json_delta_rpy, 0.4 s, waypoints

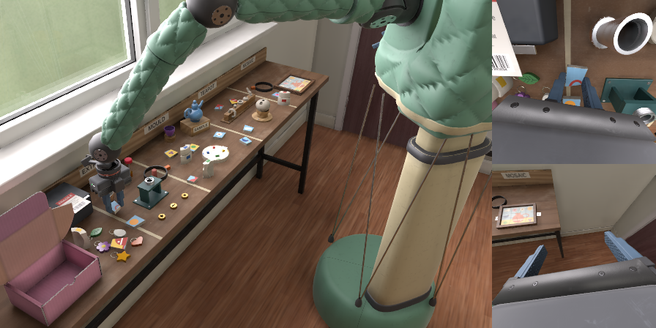R 658 -282 234, 74 34 -59, 56 -79 25, 110. L 89 1058 35, -1 0 -100, 46 -89 -1, 31. Base. Camera -1008 1115 927, 75 -33 -57, -38 -93 4

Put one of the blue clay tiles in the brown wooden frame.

{"right": {"position": {"x": 0.3, "y": -0.3, "z": -0.2}, "rotation": {"roll": 0.1, "pitch": 0.0, "yaw": 0.0}}, "left": {"position": {"x": 88.7, "y": -78.1, "z": 27.5}, "rotation": {"roll": 0.4, "pitch": 1.2, "yaw": -3.8}, "grip": 0.23}}
